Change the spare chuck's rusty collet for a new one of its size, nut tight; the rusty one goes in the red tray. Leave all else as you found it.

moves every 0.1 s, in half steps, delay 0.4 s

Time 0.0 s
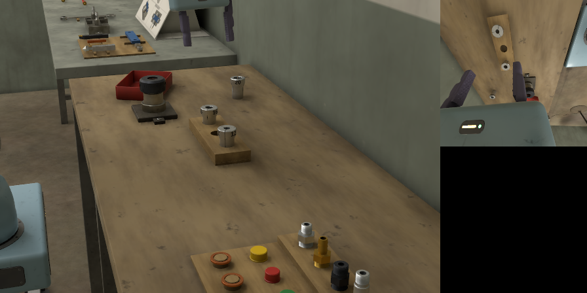C522 R483571543510598483407503465072e400515528

hold
R497502505500516500500
R493506514502540499500
R490512525504564499500
R486514535504584499500
R483516539504594499500
R483518539504598499500
R483516539504600499500
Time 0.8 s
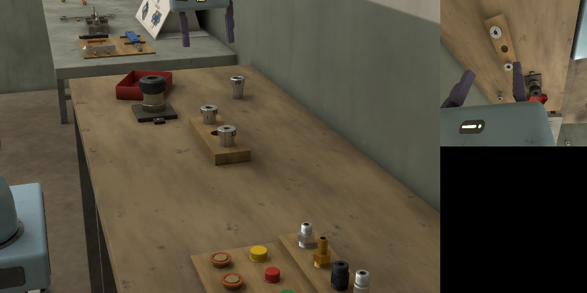C522 R482572546505598483400504492072e401515529

R485516539504598499500
R485516539503592497500
R487516538503592495500
R487516538501594496500
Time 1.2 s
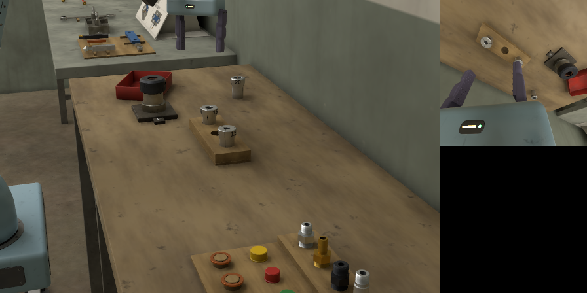C522 R478576555494599486421503562072e405516532

R489514536501590496500
R488514534501588496500
R488514534501586496500
R490514534501584496500
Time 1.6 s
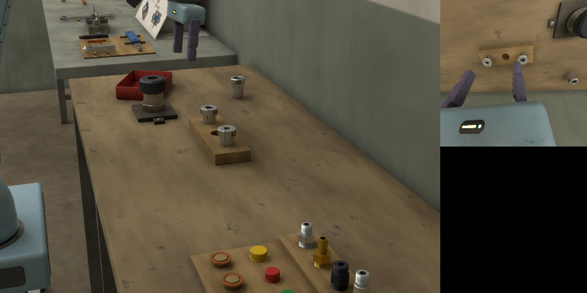C522 R475579563489599495481503598072e406517534

R490514534499586496500
R490514534497584497500
R492514531497582497500
R492512531497580497500
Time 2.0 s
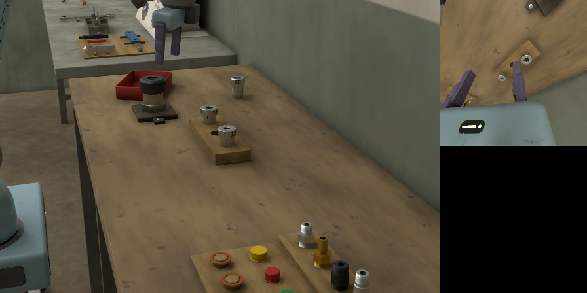C522 R472583571491600502545502589072e404516535

R490512532497582497500
R490514532497582497500
R490514532498582499500
R490514532498584499500
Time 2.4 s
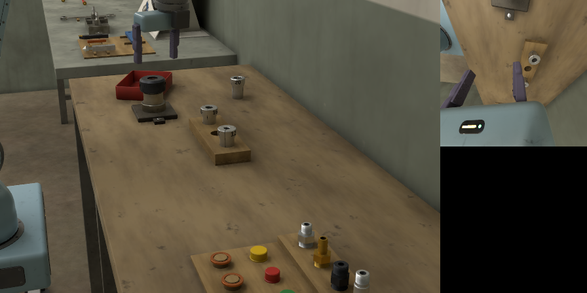C522 R470586578496600504589502545072e402516537

R492514531498584499500
R490514532498586501500
R490514532496586501500
R489512530496580501500
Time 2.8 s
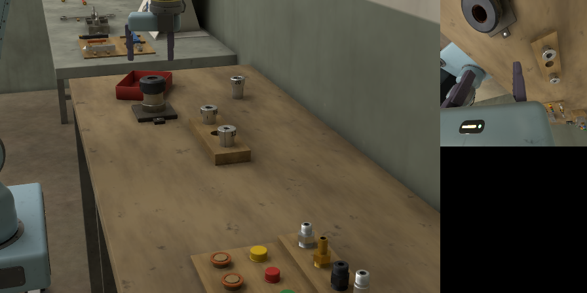C522 R468589585499600503599501484072e401517540

R490510525498566501500
R494508516498546501500
R498504507499522498500
hold
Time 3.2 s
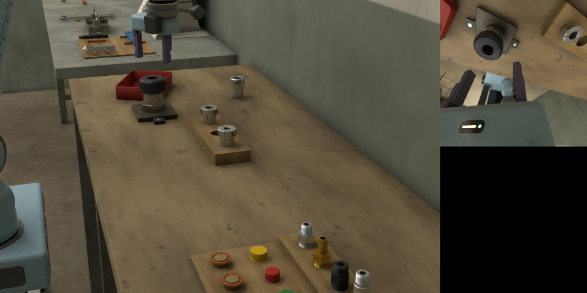C522 R465592592500600501570501428072e402518545

R498498499500500500500
R500500500
hold
hold
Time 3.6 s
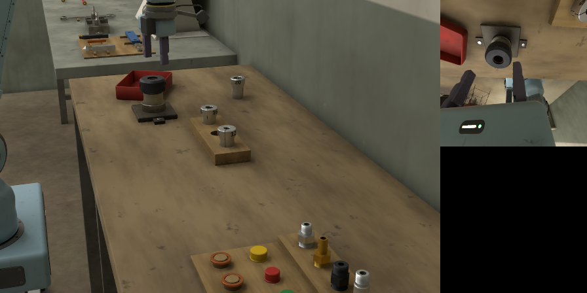C522 R465593594501600500553500415072e402518547

R495518497
R488538495
R489552497500498500500
R492556500
R494546502
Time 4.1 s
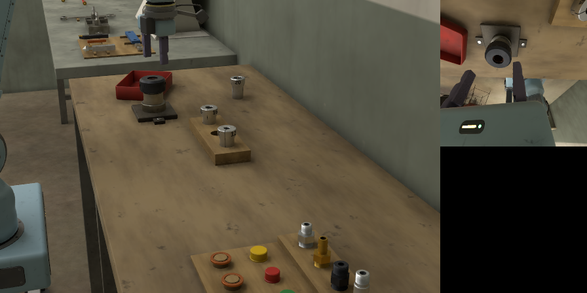C522 R465593594500600500553500415072e402518547

R497534503
R499518502
hold
hold
